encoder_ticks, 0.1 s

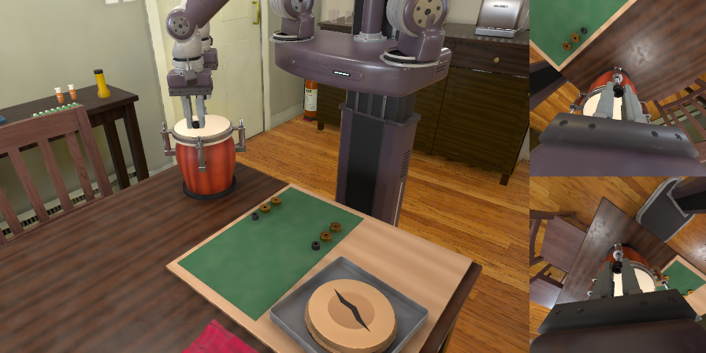R joints 19 -2 56 104 0 23 -69, 327 -284 248, 1 0 -100, -76 65 -1, 18. L joints -38 43 28 57 0 51 -92, 458 -120 248, 0 1 -100, 77 -64 -1, 18. Torso joints 818. Base. Camera 895 634 597, -56 -65 -51, -75 67 -3
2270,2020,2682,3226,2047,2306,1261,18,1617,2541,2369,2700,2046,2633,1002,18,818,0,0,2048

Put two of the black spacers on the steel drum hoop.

2268,2039,2697,3217,2042,2280,1267,8,1617,2554,2375,2698,2048,2615,1001,8,814,0,0,2048
